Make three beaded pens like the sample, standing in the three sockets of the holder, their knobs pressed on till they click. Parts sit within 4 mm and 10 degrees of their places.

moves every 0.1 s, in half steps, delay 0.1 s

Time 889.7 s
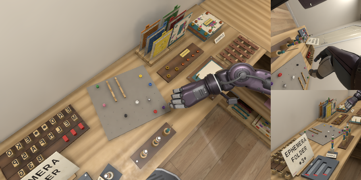C564 R534633309455587523421474444017t513519604i513560605m505537562r492534555l482533550e626592280

R470498577465544478500
R470500579463546478500
R470504579466546480500
R469506581466546480500
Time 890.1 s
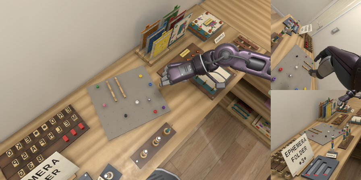C564 R529633325474596510405477478017t513519604i513560605m505537562r492534555l482533550e613585289

R469512581468544480500
R469520581468542480500
R471538575468540482500
R477562561470540481500
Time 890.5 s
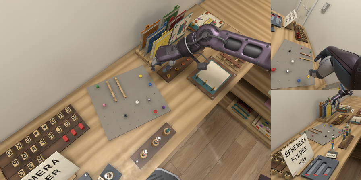C564 R523637341488599492401489511017t513519604i513560605m505537562r492534555l482533550e595583296

R485588539475534484500e444552529
R493608516484524489500e470566522
R500622502491514494500
R502624498
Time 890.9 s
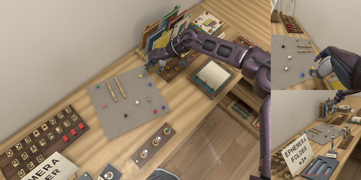C564 R521657346494598480404500529017t513519604i513560605m505537562r492534555l482533550e586594301

R499608496
R499582496
R499550496
R500522498
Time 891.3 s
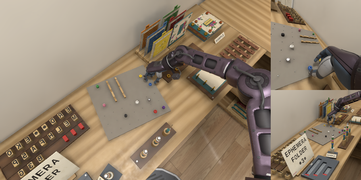C564 R521675346494598480404500530017t513519604i513560605m505537562r492534555l482533550e584605302

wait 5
R499498496
hold
hold
hold
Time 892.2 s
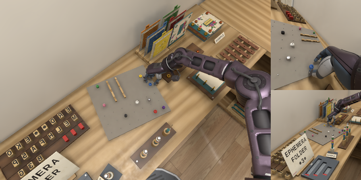C564 R521676346494598480405500530017t513519604i513560605m505537562r492534555l482533550e584605302

R499514496
R497526496
R497522496
hold
R500500498500500500500
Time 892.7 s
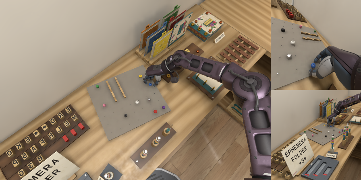C564 R521680346494598480405500530017t513519604i513560605m505537562r492534555l482533550e583608302

Ri499500500
hold
Rt500511500i500488500
hold
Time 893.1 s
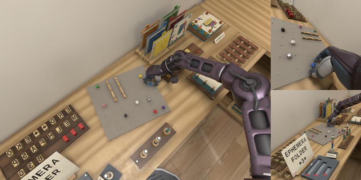C564 R521679346494598480405500530016t513519604i513560606m505537562r492534555l482533550e583608302

Rt500506500i501494499
Rt500504499i501493498m500500499r500500499l500500499
Rm500500497r500500498l500500498
Rr500500497
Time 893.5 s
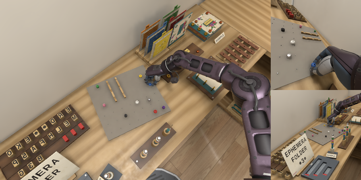C564 R521680346494598480405500530005t513527604i513551605m506537562r492533555l482533549e583608302

Rm500500497l500500498
Rt501504499i501496499
Rm500500498r500501499l500501499
hold
hold
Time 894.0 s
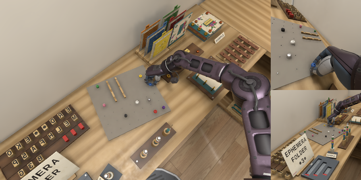C564 R521680346494598480405500530005t513527604i513551606m506537558r492534552l482534547e583608302

R499476492
R501452484500498500500
R509430460500492500500
R514424434500484500500
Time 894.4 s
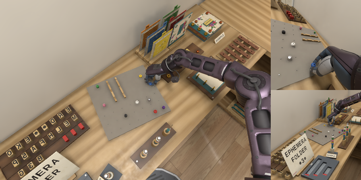C564 R522674344494598480404500529005t513527604i513551606m506537557r492534552l482534547e587601302

R518422415500476500500
R521424404500472500500
R522430402498468498500e562462472
R522434400498466498500
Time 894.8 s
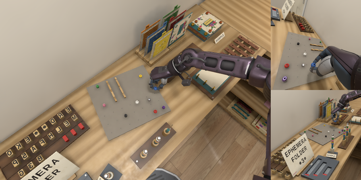C564 R526659327497598480401500513005t513527604i513551606m506537557r492534552l482534547e599590297

R522438400500464500500
R521440398500466500500
R523446394498470500500
R523454396498474498500
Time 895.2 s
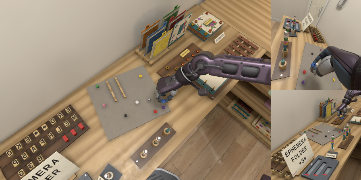C564 R530646307502598480401500490005t513527604i513551606m506537557r492534552l482534547e609584290

R518472413498480498500
R514488434498488500500
R505496462
hold
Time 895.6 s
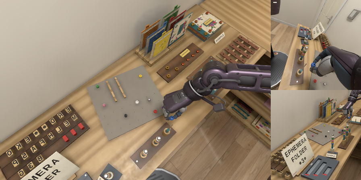C564 R534642291504598480402500478005t513527604i513551606m506537557r492534552l482534547e615583286

hold
hold
R500500498
hold
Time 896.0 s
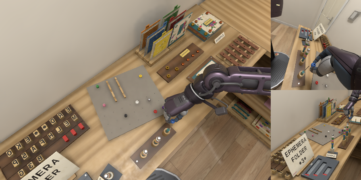C564 R534641291504598480402500478005t513527604i513551606m506537557r492534552l482534547e615583287

R502502489
R503504483
R503506485
R501508494
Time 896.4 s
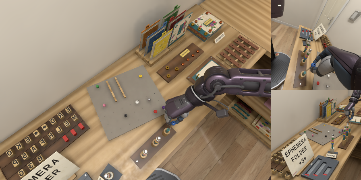C564 R535642289504598480402500478005t513527604i513551606m506537557r492534552l482534547e616583286

R500512498
R498514498
R498524498e499522506
R498534498
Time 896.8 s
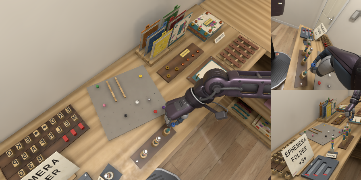C564 R535645289504598479402500478005t513527604i513551606m506537557r492534552l482534547e616585287

R500544498
R498548498
R498550498
R498546498
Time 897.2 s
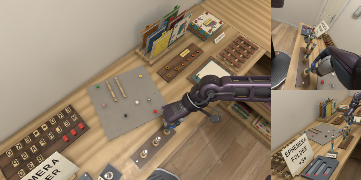C564 R535655289504598479402500478005t513527604i513551606m506537557r492534552l482534547e615590289

R500538498e497526507
R500526498e504524501
Re504516499
hold
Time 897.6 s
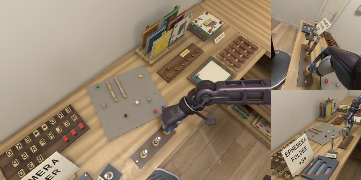C564 R535661289504598479402500478005t513527604i513551606m506537557r492534552l482534547e614594289

R498498498
hold
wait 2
Rt502505499i500497499r500500499l500500499
Rt501500500i499503500
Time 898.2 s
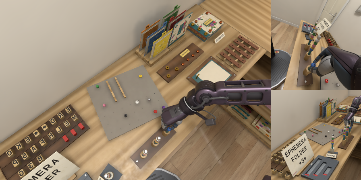C564 R535661289504598480402500478005t513527604i513551606m506537557r492534552l482534547e614594290

Rt500489502i498515502m500500501r500501500
Rt499474502i499525501m500499503r500500502l500500501
Rt499468500i499528499
Rt500476498i501521497m500499503
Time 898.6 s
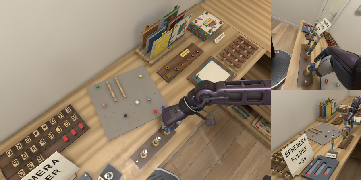C564 R535661289504598480402500478030t513511607i512570607m506536559r492534552l482534546e614594290

Rt500484497i501514497m500501503r500500502l500500501
Rl500500501
Rr500500502l500500501
Rl501499503
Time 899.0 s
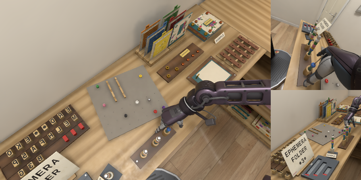C564 R535661289504598480402500478060t513490603i513589604m506537562r492534554l482534548e614594290

R497498505t500506500i500493501l501499502
R492492524t500512498i500489497
R485488548502502500500t500515491i500488493
R476490576504510499500t499514487i500488487
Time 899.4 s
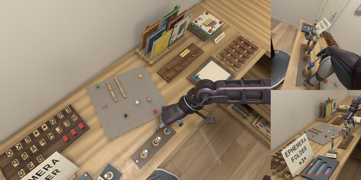C564 R534660292504598480402500478047t513499603i513579603m506537563r492534555l482533550e612594291

R467496596506520499500t500511489i501489490
R461502607508528500500t500510494i501490494
R459508607510532500500t501511498i501490498
R461512605512534500500t500505500i500495500
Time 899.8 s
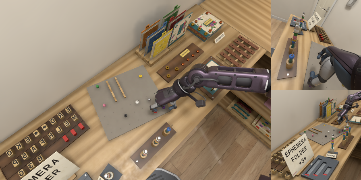C564 R528660311502598483400500492025t513514591i514565592m506537563r492534555l482533550e604594296

R461516603514538499500i500495500
R460520601514538499500
R458526602514538499500
R458532600514538499500t501502500
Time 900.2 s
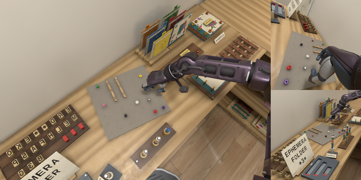C564 R520663333499600490401501517018t513517591i514559592m506537563r492534555l482533550e592596300

R459540597514536499500t500500499i500498499m500500499
R462550589512532500500i500501500m499500500
R469558575510526500500t500501500i500499500
R479558551508518500500t500502500i500498500m500500498r500500498l500500499
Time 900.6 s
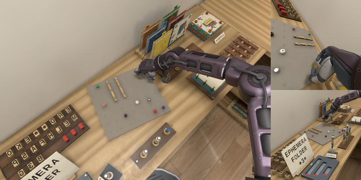C564 R512672352498600498408499539017t513518590i514558591m505537562r492534555l482533550e577604303

R489548527506512499500m500500497l500500498
R495528507t501501500i500501500m500500501r500500501l500500501
R498510500502502500500m500500502l500500501
R500500498
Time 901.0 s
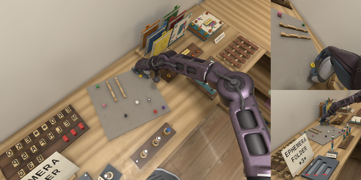C564 R510680358498600501411498546015t514520590i514557591m505537561r492534555l482533549e572609303

hold
hold
R497506496
R497516496
R497518496
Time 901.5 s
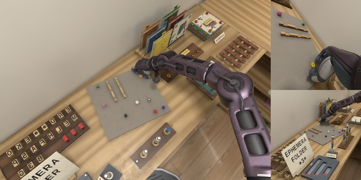C564 R510681357498600501411498546015t514520590i514558591m505537562r492534556l482533550e572611303

R498512498
hold
R499502496
hold
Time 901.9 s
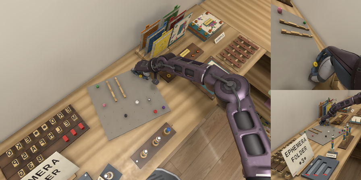C564 R510683357498600501411498546015t514520590i514558591m505537562r492534556l482533550e571612303

hold
Rt500505500i500496500
hold
Ri500496500
Ri500496500
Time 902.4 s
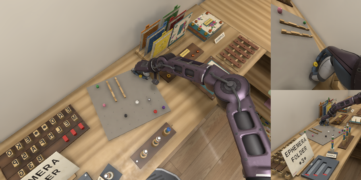C564 R510683357498600501411498546010t514524590i514555591m505537562r492534556l482533550e572612303

Ri500496500
Rt500502500i500496500
Rt500497500i500496500
Ri500496500
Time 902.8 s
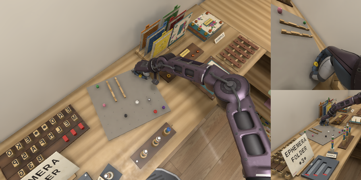C564 R510683357498600501411498546007t514525590i515552591m505537562r492534556l482533550e571612303

Ri500496500
Ri500496501
Ri500496501
Ri500496500
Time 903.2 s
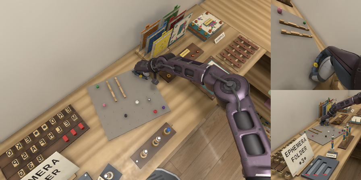C564 R509683358498600501411498546009t514522590i515549592m505537562r492534556l482533550e571612303

Ri501495500
Ri501495500
Rt500502500i500499499r500500499
Rt500503499m500500498r500500498l500500498
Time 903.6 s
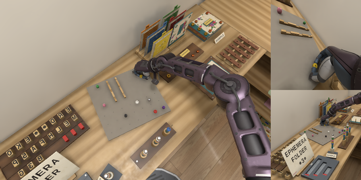C564 R509683358498600501411498546007t514522590i516546592m505537562r492534556l482533550e571612303

R502500498t500504499i500498499m500500497r500500497
R500492498
R500480498m500500497r500500498l500501498
R501462494r500500498
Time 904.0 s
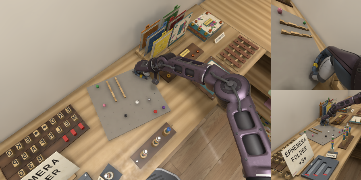C564 R510682357498600501411498546005t514524590i515547592m505537559r492534553l482533548e572610303

R505442485500496500500
R515422461500488500500
R525414436498480500500
R531416415496474501500
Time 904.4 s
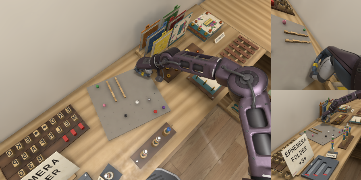C564 R512668351498600501408498539005t514524590i515547592m505537558r492534551l482534546e581598303

R535426404494468501500
R538436399494464501500
R537444397494462501500
R537450395494462499500
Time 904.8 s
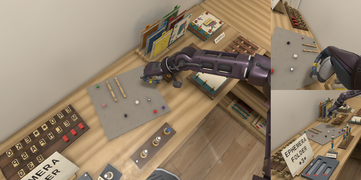C564 R520655331497600497402498517005t514524590i515547592m505537558r492534551l482534546e597589297

R537454393494462499500
R536458391494462501500
R538464389494464501500
R538474389494468499500
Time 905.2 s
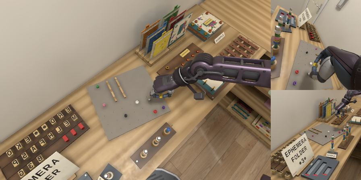C564 R528647310498600494400497492005t514524590i515547592m505537558r492534551l482534546e610586291

R534482392494472499500
R526496412496480499500
R517504438
R506506468498496500500
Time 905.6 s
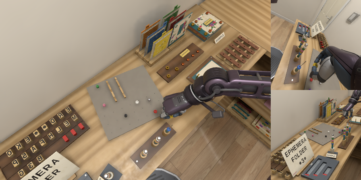C564 R533645292499600492402498479005t514524590i515547592m505537558r492534551l482534546e618587286

R500502488498498500500
hold
hold
hold
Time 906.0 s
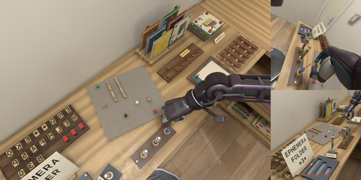C564 R534645291499600491403497478005t514524590i515547592m505537558r492534551l482534546e618587285

hold
R498502500
hold
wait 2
R499500486
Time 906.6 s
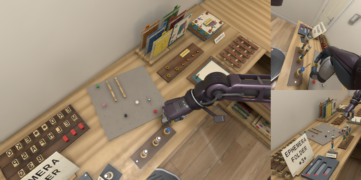C564 R534646291499600491403497478005t514524590i515547592m505537558r492534551l482534546e618587286

R501502475e503496495
R502504477e503496495
R500506490e502498498
R499510496
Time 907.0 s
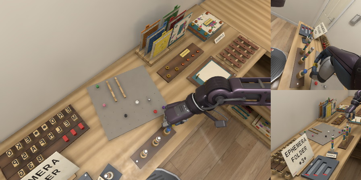C564 R534647288499600491403497478005t514524590i515547592m505537558r492534551l482534546e618587285

R498514498
R498526498
R498536498
R500546498
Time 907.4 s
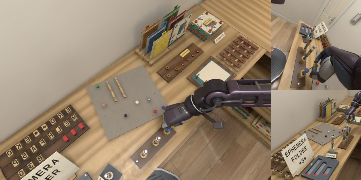C564 R534652288499600491403497478005t514524590i515547592m505537558r492534551l482534546e618588286

R500550498
R498544498e498528509
R498532498e497526507
Re500516502
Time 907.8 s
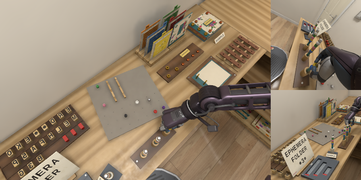C564 R534660288499600491403497478005t514524590i515547592m505537558r492534551l482534546e616593288

R500504498
hold
Rt500500499i501496498m500500499
hold
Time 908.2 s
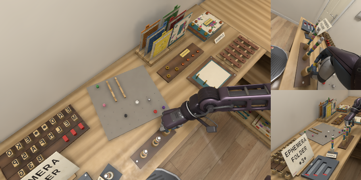C564 R534661288499600491403497478006t514524590i515547592m505537558r492534551l482534546e617594288

Rt500500501i500498500r500501499
Rt501496506i498507508m500500501r500501500
Rt500484513i497524514m500499503r500500501
Rt499475512i496537510r500499502l501499502
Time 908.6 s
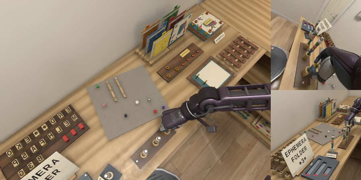C564 R534661288499600491403497478015t515519597i513555601m505537558r492535551l482534546e617594288

Rt499472507i499533503m500500504r500498503
Rt500481501l500499502
Rt499490499i501507498r500500502
Rl500500502
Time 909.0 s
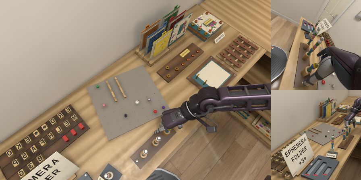C564 R534661288499600491403497478059t514491604i512588604m505537562r492533554l482533549e617594288

hold
Rt499502500i500497501
R490496512t499511501i500483502
R480492532t500515501
R450494550498504498500t500514500i500487500
